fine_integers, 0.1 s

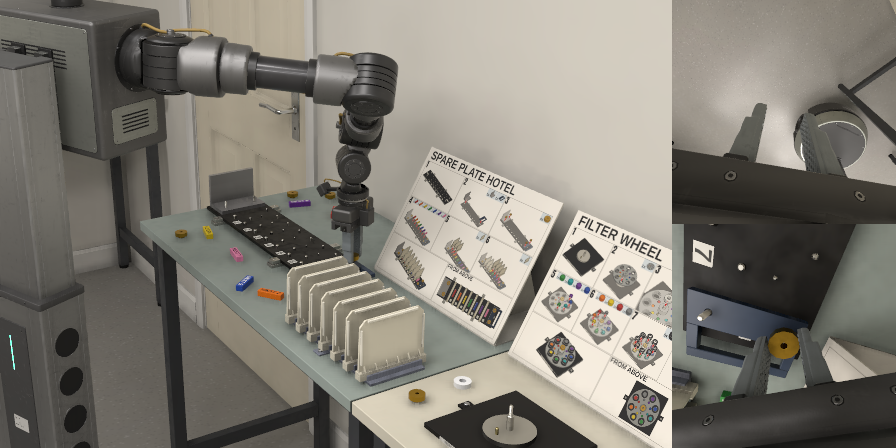R 399 -453 53, 0 0 -100, 99 14 0, 29. L 449 629 164, 0 0 -100, 24 -97 0, 36. Base. Camera -1294 -1650 947, 75 55 -37, 59 -81 0
39860,-45283,5329,-20632,-23685,84,2880,44874,62942,16384,-31193,-3730,0,3578,0,0,0

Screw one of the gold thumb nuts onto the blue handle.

39868,-45280,4675,-20643,-23695,53,48,44871,62975,16364,-31196,-3731,0,3578,0,0,-2
